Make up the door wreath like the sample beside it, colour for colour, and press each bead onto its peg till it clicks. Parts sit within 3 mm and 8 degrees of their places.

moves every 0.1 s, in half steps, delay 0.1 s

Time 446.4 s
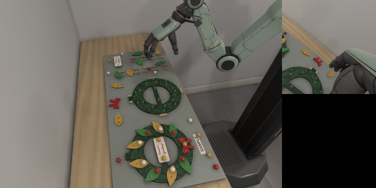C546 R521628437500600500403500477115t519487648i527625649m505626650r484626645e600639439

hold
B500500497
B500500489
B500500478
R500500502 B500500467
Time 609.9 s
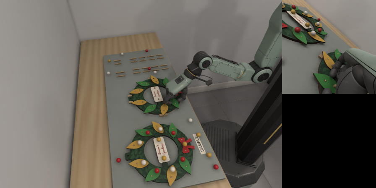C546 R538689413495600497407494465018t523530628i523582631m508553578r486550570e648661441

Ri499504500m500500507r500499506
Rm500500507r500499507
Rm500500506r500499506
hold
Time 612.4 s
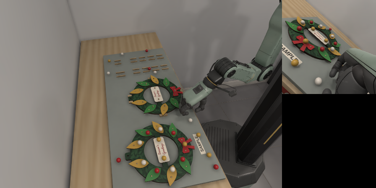C546 R555682390498600499405498468018t523530629i523582631m508552590r486548579e651661444

hold
Rt499499500i500498499
Rt500501499i501496498m500500497r500500498
R497504491t500502500i500500499m499500500r500500501
R493514479t500501500i500499500r500500501
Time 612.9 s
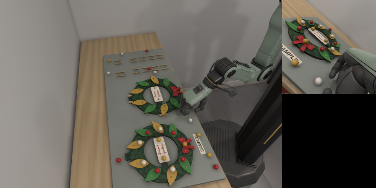C546 R555682390498600499405498468014t522532628i523578630m508552589r486548579e651661444

R492524476t500501500i500502501m500500502
R493530483i500501501
R496528489
R499524496
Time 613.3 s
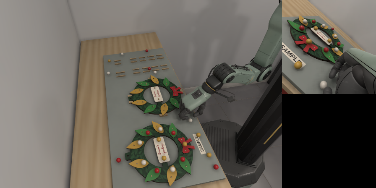C546 R553687386498600500405498468013t522534628i524579630m508552590r486548580e649661443

R502522500t500500501
R502520500
R500516500
hold
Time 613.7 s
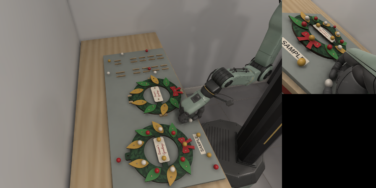C546 R553692385498600499405498468013t522534629i523579630m508552590r486548580e650661444

hold
hold
Rt500503500i500497500
Rt500505500i500496500
Ri500495500
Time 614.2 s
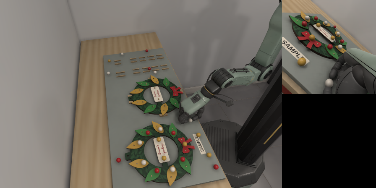C546 R553692385498600499405498468012t522534628i523578630m508552590r486548580e650661444

Ri500496500
Ri500496500
Ri501496500
Rt500503500i501496500
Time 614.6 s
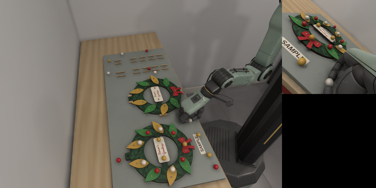C546 R553692385498600499405497468007t522537628i524574630m508552590r486548580e650661444

Rt500499500i500499500
Rt500502499i500498499m500500498r500500498
Rt500503499i500497499m500499496r500500496
hold
Rt501504499m500500496r500500496
